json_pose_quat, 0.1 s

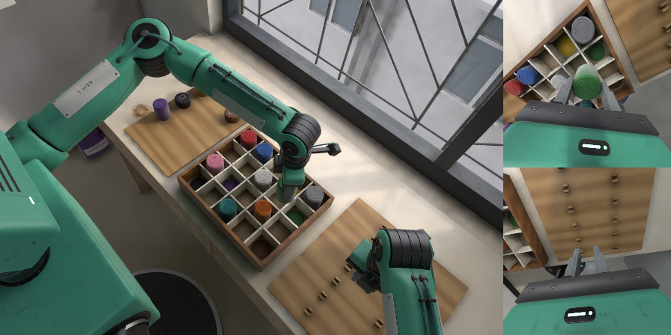R 503 -382 189, 0 0 -100, 1 -100 0, 25. L 567 -98 171, 0 1 -100, -71 -71 0, 52. Base. Camera 191 -337 935, 38 38 -85, 73 -68 2
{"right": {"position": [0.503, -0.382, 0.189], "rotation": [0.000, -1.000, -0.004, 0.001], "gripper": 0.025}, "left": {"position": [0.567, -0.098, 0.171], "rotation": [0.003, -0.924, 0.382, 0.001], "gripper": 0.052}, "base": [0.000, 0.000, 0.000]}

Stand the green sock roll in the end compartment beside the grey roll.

{"left": {"position": [0.577, -0.135, 0.162], "rotation": [0.002, -0.924, 0.382, -0.002], "gripper": 0.042}}
